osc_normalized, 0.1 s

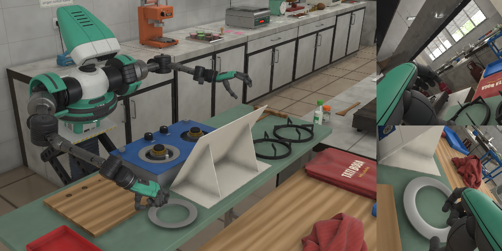R 708 -245 37, 8 11 -99, 64 76 14, 30, tips 16 16 107, 16 78 107, 6 44 74, -10 40 66, -21 39 60. L 545 514 226, 64 31 -71, -63 -33 -71, 73, tips 15 -3 125, 21 -91 126, 4 -91 125, -12 -91 122, -27 -91 108. Base. Camera 1598 -1089 872, -60 69 -40, 76 65 0

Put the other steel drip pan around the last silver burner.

[0.005, 0.002, -0.048, 0.000, 0.000, 0.000, 0.37, 0.000, 0.000, 0.000, 0.000, 0.000, 0.000, 0.000, 0.000, 0.000, 0.000, 0.000, 0.000, 0.000, 0.000, 0.000, 0.000, 0.000, 0.000, 0.000, 0.000, 0.000, -0.53, 0.000, 0.000, 0.000, 0.000, 0.000, 0.000, 0.000, 0.000, 0.000, 0.000, 0.000, 0.000, 0.000, 0.000, 0.000, 0.000, 0.000, 0.000]
